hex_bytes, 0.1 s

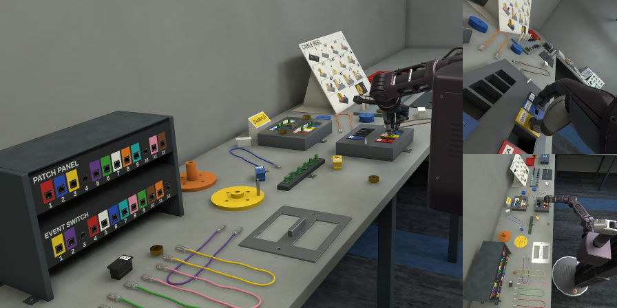R 447 471 1534, 9 98 15, 55 -18 81, 30, tips 12 21 103, 19 63 105, 5 63 105, -9 34 55, -18 33 50. Base. Camera 529, -2 32 95, 100 8 0

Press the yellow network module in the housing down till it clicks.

7FF80D7C68108097FD5C88017847F7800867800800866800800800800800800800800800800
